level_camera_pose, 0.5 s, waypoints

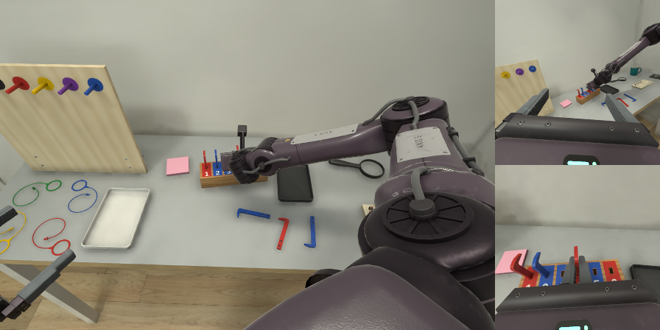R -30 601 613, -12 59 80, 99 0 15, 6. L -316 362 197, 46 7 88, 85 24 -46, 110. Camera 689, 0 73 69, 100 0 0
R493650403488559580599500515006 L421591299546507588585524454110

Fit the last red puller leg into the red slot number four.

R493653403487558580599500515000 L421590299546507588585524454110
